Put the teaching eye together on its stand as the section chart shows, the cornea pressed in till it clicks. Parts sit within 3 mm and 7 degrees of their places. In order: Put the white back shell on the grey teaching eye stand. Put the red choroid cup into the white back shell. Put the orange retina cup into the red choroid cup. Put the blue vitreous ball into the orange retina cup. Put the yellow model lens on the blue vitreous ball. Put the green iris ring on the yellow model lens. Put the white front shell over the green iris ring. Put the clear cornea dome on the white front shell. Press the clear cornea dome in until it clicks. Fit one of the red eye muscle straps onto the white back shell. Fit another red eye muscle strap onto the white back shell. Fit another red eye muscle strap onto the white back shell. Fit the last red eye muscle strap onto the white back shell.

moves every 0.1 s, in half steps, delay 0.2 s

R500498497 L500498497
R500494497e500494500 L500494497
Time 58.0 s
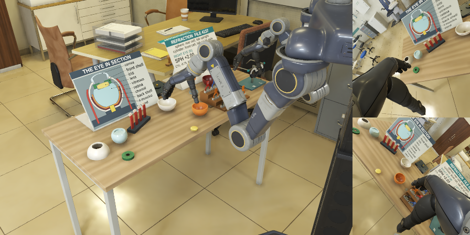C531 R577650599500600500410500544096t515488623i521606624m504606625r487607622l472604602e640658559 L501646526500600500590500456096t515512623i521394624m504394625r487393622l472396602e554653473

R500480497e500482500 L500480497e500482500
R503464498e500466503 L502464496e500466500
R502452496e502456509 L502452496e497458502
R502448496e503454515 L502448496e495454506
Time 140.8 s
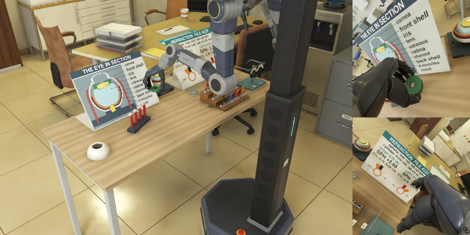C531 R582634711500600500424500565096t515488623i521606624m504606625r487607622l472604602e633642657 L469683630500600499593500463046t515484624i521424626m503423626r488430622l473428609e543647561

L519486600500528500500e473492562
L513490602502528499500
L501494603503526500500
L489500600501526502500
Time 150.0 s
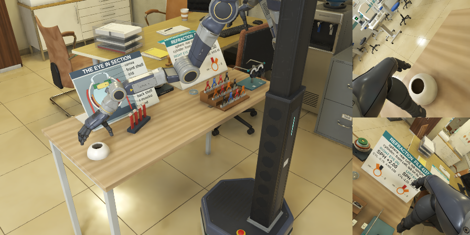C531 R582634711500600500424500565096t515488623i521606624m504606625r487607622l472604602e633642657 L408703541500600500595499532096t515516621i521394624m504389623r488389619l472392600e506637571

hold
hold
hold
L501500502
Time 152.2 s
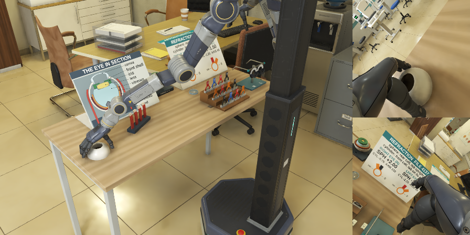C531 R582634711500600500424500565096t515488623i521606624m504606625r487607622l472604602e633642657 L408717541500600500595500532096t515516621i521394624m504389623r488389619l472391599e502635567

Lt500496502i500504500m500505501r500504502
Lt500497502m500504501r500503501l500505503
Lt500501499i500493498m500506500r500506500l500506503
Lm500506500
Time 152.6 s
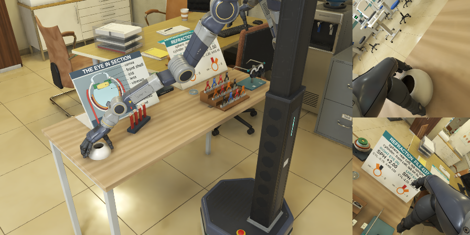C531 R582634711500600500424500565096t515488623i521606624m504606625r487607622l472604602e633642657 L408717541500600500595500532096t515513622i521403627m504394625r488394621l472402605e502635567

Lm500505500r500505500
Lm500506500r500505500l500503501
Lt500499501m500505500r500506500l500504501
Lt500491503m499500500r500503500l500495498
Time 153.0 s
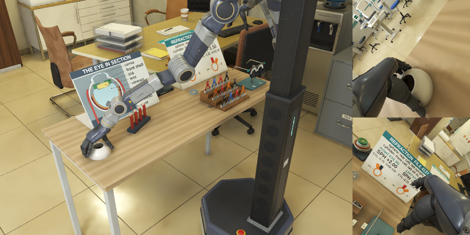C531 R582634711500600500424500565096t515488623i521606624m504606625r487607622l472604602e633642657 L408717541500600500595500532096t515515621i521398626m504401625r488400621l472407608e502635567

Lt500486505i500502501m500500501
Lm500501501l500495498
Li500503501m500506500
Lt500491502m500508500
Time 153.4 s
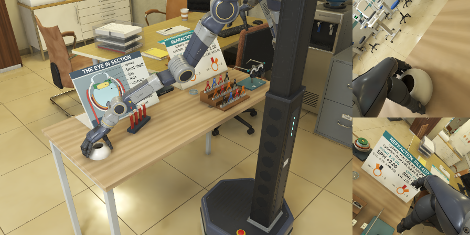C531 R582634711500600500424500565096t515488623i521606624m504606625r487607622l472604602e633642657 L408717541500600500595500532095t515510624i521398626m504401625r488405621l472405607e502635567

Li500503501m500509500
Lt499490502i500504501m501509500
Lt499489502i500505501
L504490499
L504470499t499487502m500510500
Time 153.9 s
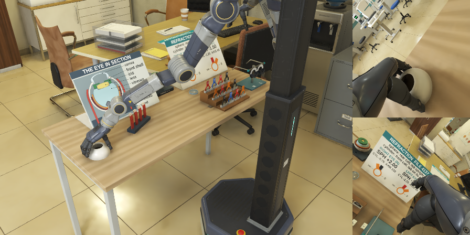C531 R582634711500600500424500565096t515488623i521606624m504606625r487607622l472604602e633642657 L408717541500600500595500532092t515508624i521401626m504401625r488405621l472404606e502635567

L502446503501502502500
L508428511500510500500
L520422527500516500500
L532422546500520500500
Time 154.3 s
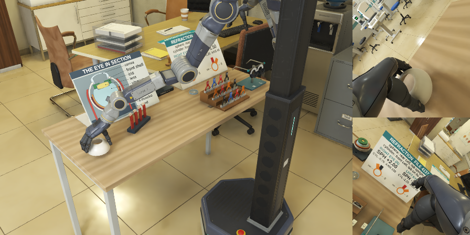C531 R582634711500600500424500565096t515488623i521606624m504606625r487607622l472604602e633642657 L408709542500600500595500531091t515508624i521401626m504401625r488405621l472404606e505636569

L542434564500522500500
L550454578502522499500
L556472586502522499500
L558484589502522499500i500505501m501510500r500501500l500501500
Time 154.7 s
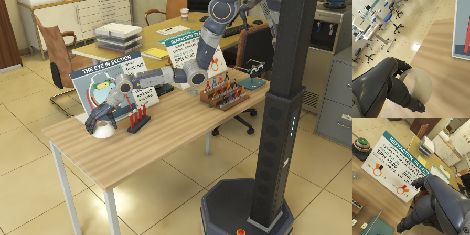C531 R582634711500600500424500565096t515488623i521606624m504606625r487607622l472604602e633642657 L416694554499600499599501516091t514508624i521401626m504401625r488405621l472404606e516641572

L558490589502522499500
L558492589502522499500
L559494591502522499500
L558492589500522500500
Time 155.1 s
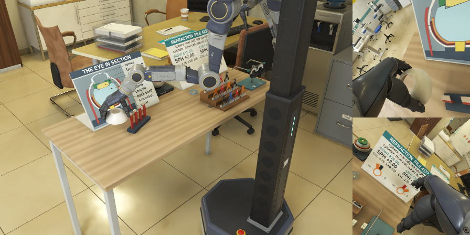C531 R582634711500600500424500565096t515488623i521606624m504606625r487607622l472604602e633642657 L428690573499600500600501499091t514508624i521402626m504402625r488405621l472405606e530645571

L558492589500522500500
L558492589502522499500
L557492587502522499500
L557492587502522499500
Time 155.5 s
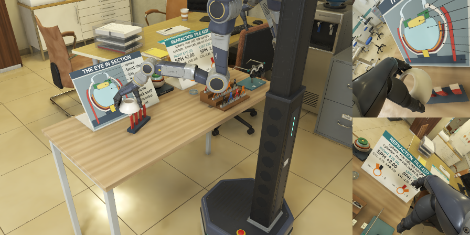C531 R582634711500600500424500565096t515488623i521606624m504606625r487607622l472604602e633642657 L441689593499600500598501482091t514508624i521402626m504402625r488406621l472405606e540647566

L558492589500522500500
L558492589500522500500
L557490587502522499500
L557490587502522499500
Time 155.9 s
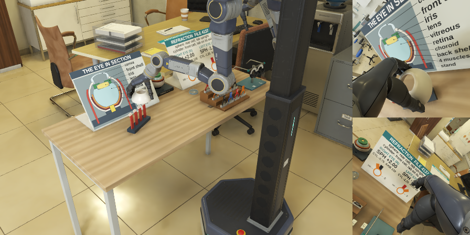C531 R582634711500600500424500565096t515488623i521606624m504606625r487607622l472604602e633642657 L453687614499600500594501466091t514508624i521402626m504402625r488406621l472405606e543647562

L557492587500522500500
L557492587500522500500t501487502i499505501
L555490589500522500500
L554490590502520499500
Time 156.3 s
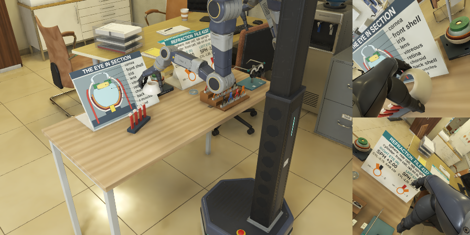C531 R582634711500600500424500565096t515488623i521606624m504606625r487607622l472604602e633642657 L466686633499600500587501451091t514508624i521402626m504402625r488406621l472405606e542647563

L547492594502520499500
L535492598500522500500
L516494600500522500500
L497496601502522499500e468478578
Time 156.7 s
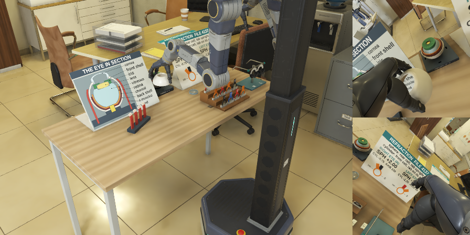C531 R582634711500600500424500565096t515488623i521606624m504606625r487607622l472604602e633642657 L477684654500600500578500437091t515508624i520402626m504402625r488406621l472405606e538646570

L479498600502522499500
L463502594503522500500t499487503m501510501
L454508583503520500500
L457518574503518500500
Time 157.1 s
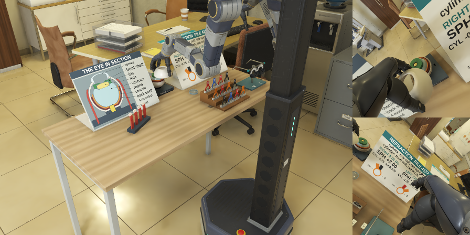C531 R582634711500600500424500565096t515488623i521606624m504606625r487607622l472604602e633642657 L475684677500600500566499425091t515508624i520402626m504402625r488406621l472405606e530641586

L465530553501514502500
L479540528
L492534509503502500500
L497516500
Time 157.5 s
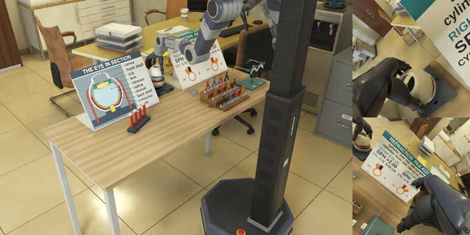C531 R582634711500600500424500565096t515488623i521606624m504606625r487607622l472604602e633642657 L467689692500600499556499417091t515508624i520402626m505402626r488406621l472405606e520631602

hold
L499498496
hold
hold
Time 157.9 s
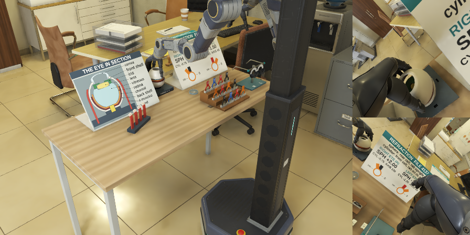C531 R582634711500600500424500565096t515488623i521606624m504606625r487607622l472604602e633642657 L466693693500600500556500417091t515508624i520402626m505402626r488406621l472405606e518629604

hold
L498498494
hold
hold
hold
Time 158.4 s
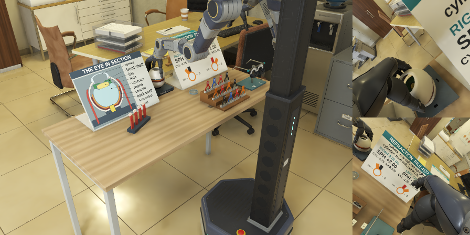C531 R582634711500600500424500565096t515488623i521606624m504606625r487607622l472604602e633642657 L466693693500600500556500417091t515508624i520402626m505402626r488406621l472405606e518629603

L500504497
L500512497
L500514497
L500514497
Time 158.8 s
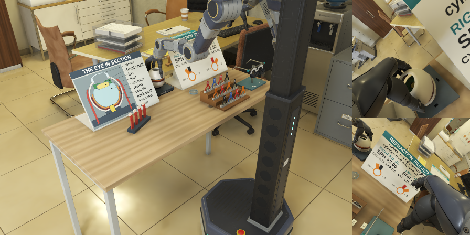C531 R582634711500600500424500565096t515488623i521606624m504606625r487607622l472604602e633642657 L466694693500600500556500417091t515508624i520402626m505402626r488406621l472405606e518629603

L500514497
L500512497
L500506497
hold
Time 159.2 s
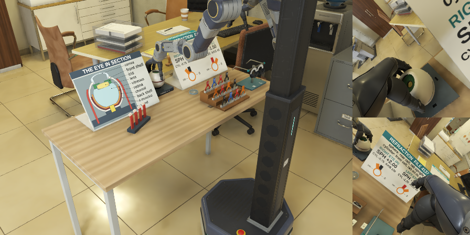C531 R582634711500600500424500565096t515488623i521606624m504606625r487607622l472604602e633642657 L466698693500600500556500417091t515508624i520402626m505402626r488406621l472405606e517628605

L500498497
hold
Lt499490502i500504501m500507500l500501501
Lt500497501i500501500m500502500l500500501
Lt500501500i500499500m500499500r500499500l500499500
Lt500502499i500498499m500498500r500497500l500498499
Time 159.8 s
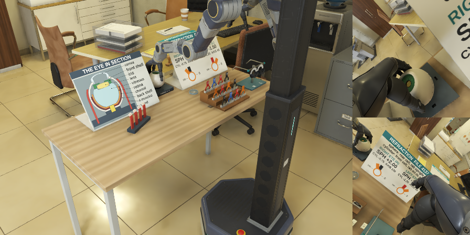C531 R582634711500600500424500565096t515488623i521606624m504606625r487607622l472604602e633642657 L466698693500600500556500417091t515508624i520402626m505402626r488406621l472405607e517627605

Lt500502499i500497499m500497500r500496500l500496498
Lt500504499i500496499m500496500r500495500l500495498
Li500492497m500494499r500491500l500492496
Li500491497m500495499r500492500l500491495
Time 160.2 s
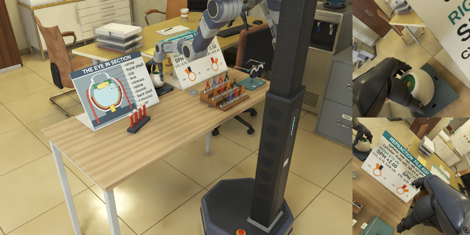C531 R582634711500600500424500565096t515488623i521606624m504606625r487607622l472604602e633642657 L466698693500600500556500417096t515511623i520402626m504399626r488402622l473404606e517627605

Li500495498m500496499r500494499l500494496
Ll499497498
Ll499499500
hold
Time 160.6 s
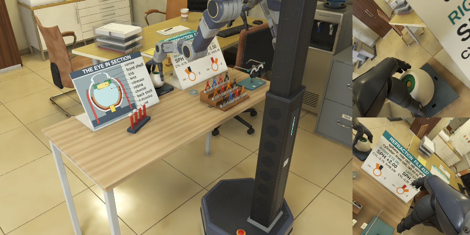C531 R582634711500600500424500565096t515488623i521606624m504606625r487607622l472604602e633642657 L466698693500600500556500417096t515514622i520396625m504394625r488393621l473395602e517627605

L500494497t500499500
L500478497
L504460495
L514446492500502500500
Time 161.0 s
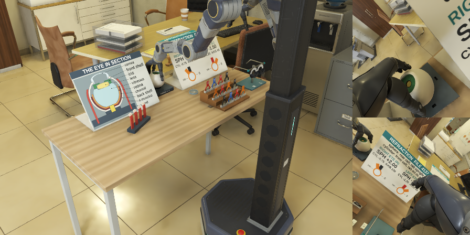C531 R582634711500600500424500565096t515488623i521606624m504606625r487607622l472604602e633642657 L466697693500600500556500417096t515513623i520398625m504393625r488392621l472394601e517628604

L529438486500508500500
L557454473500516500500
L583480464499522498500
L595506460499526498500
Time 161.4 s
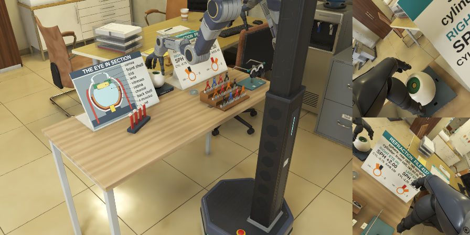C531 R582634711500600500424500565096t515488623i521606624m504606625r487607622l472604602e633642657 L470686691500600501553501415096t515513622i520398625m504393625r488392621l472394601e522634598

L597520463500526500500
L596532469500526500500
L595538475499526498500
L593544481499526498500
